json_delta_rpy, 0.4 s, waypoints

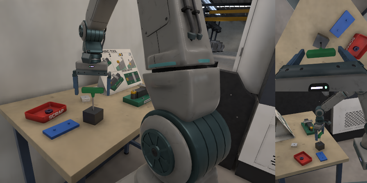R 493 -35 130, 1 0 -100, 50 86 1, 110. Base. Camera -47 198 338, 71 -62 -32, -63 -77 8

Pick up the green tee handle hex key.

{"arm": {"position": {"x": -0.5, "y": 0.3, "z": -11.7}, "rotation": {"roll": 0.0, "pitch": -0.1, "yaw": 0.0}}}
